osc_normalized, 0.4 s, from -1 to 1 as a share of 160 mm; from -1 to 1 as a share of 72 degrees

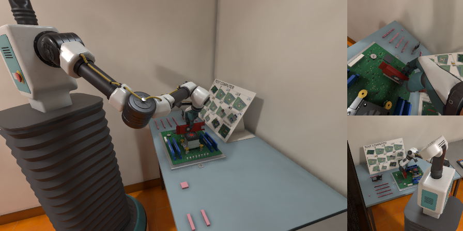R 421 -449 92, 1 -1 -100, 67 74 0, 9, tips 16 35 124, 24 59 125, 7 58 125, -10 43 56, -22 42 51. Base. Camera -285 -822 510, 75 52 -41, 54 -84 -6

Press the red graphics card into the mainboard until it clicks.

[-0.001, 0.001, -0.049, 0.000, 0.000, 0.000, 1.00, 0.000, 0.000, 0.000, 0.000, 0.000, 0.000, 0.000, 0.000, 0.000, 0.000, 0.000, 0.000, 0.000, 0.000, 0.000, 0.000, 0.000, 0.000]
